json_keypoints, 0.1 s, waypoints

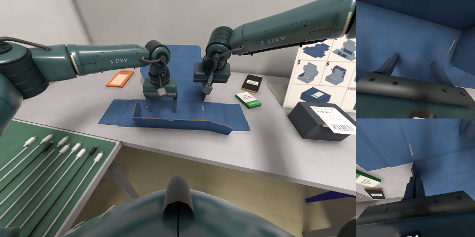R 571 -109 76, 48 -2 -88, 6 100 1, 3. L 516 61 15, 1 0 -100, 6 100 0, 84. Base. Head 0 45. Camera 108 0 365, 71 0 -71, 0 -100 0
{"right": {"points": [513.8, -106.2, 181.3, 570.2, -120.5, 75.7, 571.6, -97.5, 75.9]}, "left": {"points": [514.4, 60.7, 134.7, 518.7, 112.7, 14.8, 512.5, 8.5, 14.8]}, "base": [0.0, 0.0, 0.000], "head": [0.000, 0.786]}

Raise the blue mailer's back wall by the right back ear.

{"right": {"points": [482.4, -103.1, 169.7, 534.0, -120.1, 62.1, 535.9, -96.0, 61.9]}, "left": {"points": [514.2, 61.3, 115.9, 516.9, 112.9, -4.5, 510.8, 8.2, -3.8]}, "base": [0.0, 0.1, 0.001], "head": [0.005, 0.785]}
